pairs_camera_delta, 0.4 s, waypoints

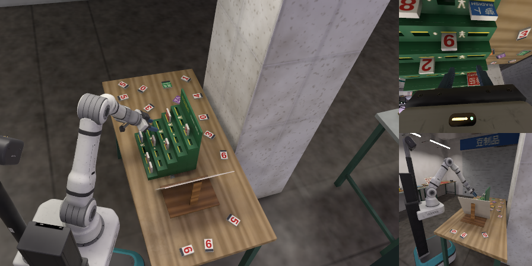R -238 -40 1825, 52 21 83, -48 -73 49, 52. Base. Camera 1572, 11 -63 -77

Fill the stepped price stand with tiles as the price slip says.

position x=-11 y=-108 z=+64 rotation rx=+0.4 ry=-6.1 rz=-5.7
